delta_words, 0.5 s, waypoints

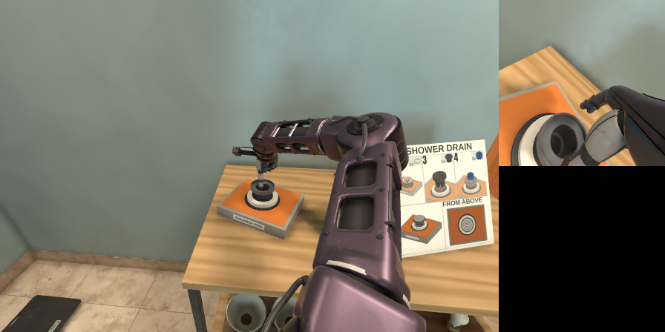R 41 395 630, 0 100 0, 12 0 99, 81, tips 12 -9 104, 20 85 106, 5 89 105, -8 34 54, -18 33 49. Base. Head -62 29. Camera 524, 0 49 87, 100 0 0

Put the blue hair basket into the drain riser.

R left 11 up 43 away 17 tipaway 4 ccw 6 close 27t500517501i500487500m500482500r500500501l500500501 B500500500
